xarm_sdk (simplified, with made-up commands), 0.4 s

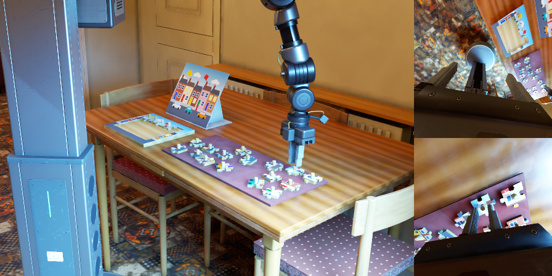R 51 -707 822, 1 0 -100, -85 -52 -1, 22. L 315 28 1257, 0 0 -100, 0 -100 0, 110. Base. Camera -1392 -494 1420, 94 4 -34, 5 -100 1
right.set_servo_cartesian([50.6, -706.6, 822.0, -179.6, 0.0, -58.7])
right.set_gripper_position(170)
left.set_servo_cartesian([315.4, 27.6, 1257.0, 180.0, 0.0, 0.0])
left.set_gripper_position(850)
base.move(0.0, 0.0, 0.0)

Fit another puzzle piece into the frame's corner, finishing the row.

right.set_servo_cartesian([50.7, -705.8, 806.7, -179.8, -0.1, -58.8])
left.set_servo_cartesian([315.8, 27.4, 1256.9, 180.0, 0.0, 0.0])
base.move(0.0, -0.1, 0.0)
